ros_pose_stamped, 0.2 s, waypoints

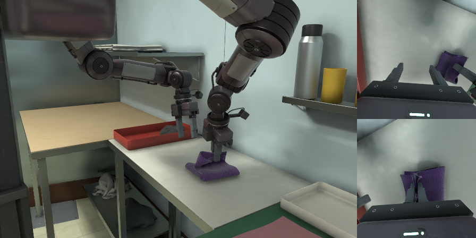R 507 -59 50, 18 19 -97, -33 -91 -24, 7. L 538 109 81, -3 -21 -98, -8 -97 21, 70. Base. Camera -168 -621 388, 65 72 -24, 74 -67 0
right_pose: {position: {x: 0.5068, y: -0.0593, z: 0.0499}, orientation: {x: -0.975, y: 0.179, z: -0.073, w: 0.109}}
right_gripper: {position: 0.0070}
left_pose: {position: {x: 0.5385, y: 0.1089, z: 0.0813}, orientation: {x: 0.993, y: -0.043, z: -0.013, w: 0.108}}
left_gripper: {position: 0.0698}
base: {forward: 0.0000, left: 0.0000, turn_left: 0.000}

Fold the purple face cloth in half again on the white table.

right_pose: {position: {x: 0.5056, y: -0.0501, z: 0.0416}, orientation: {x: -0.978, y: 0.161, z: -0.070, w: 0.111}}
right_gripper: {position: 0.0200}
left_pose: {position: {x: 0.5387, y: 0.1089, z: 0.0812}, orientation: {x: 0.993, y: -0.043, z: -0.013, w: 0.107}}
base: {forward: 0.0001, left: 0.0002, turn_left: 0.000}
